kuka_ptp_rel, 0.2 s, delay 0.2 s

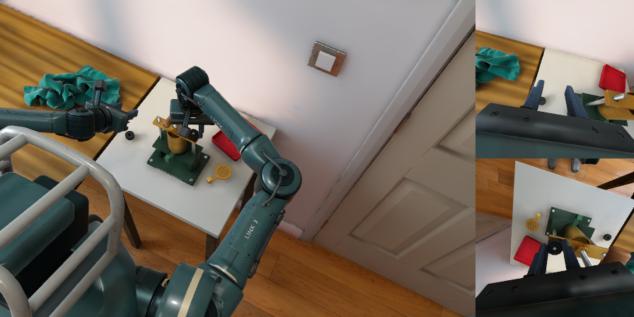R joints 90 17 -86 77 -91 94 -139, 519 -49 203, 0 0 -100, -33 94 0, 28. L joints 80 50 -94 118 -150 63 76, 545 164 170, 76 -10 -65, -13 -99 0, 41. Torso joints 412. Base. Camera -45 -272 1138, 49 8 -87, 30 -95 9

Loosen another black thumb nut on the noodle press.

R: PTP_REL {A1 0.02, A2 -0.02, A3 -0.01, A4 0.01, A5 0.01, A6 0.05, A7 -2.13}
R: GRIP(0.0)
L: PTP_REL {A1 0.01, A2 0.01, A3 0.00, A4 0.05, A5 -0.01, A6 0.03, A7 0.02}
